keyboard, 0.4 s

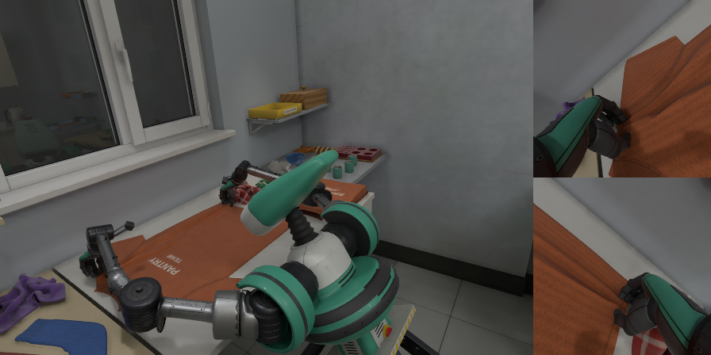R -239 647 1422, 0 100 0, -79 0 62, 21, tips 17 36 121, 21 70 124, 4 74 124, -12 75 122, -27 77 109. L -621 647 937, -1 100 -1, 79 0 -62, 24, tips 17 -34 122, 21 -71 124, 4 -74 124, -12 -75 122, -27 -77 109. Base. Camera 1442, -3 35 94, 100 9 0

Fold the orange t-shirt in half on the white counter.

R> z32 thumb -1 -24 4 index 0 12 2 middle 0 7 1 ring 0 5 0 little 0 7 0 L> z29 thumb -1 21 2 index 0 -12 0 middle 0 -6 2 ring 0 -6 0 little 0 -5 0
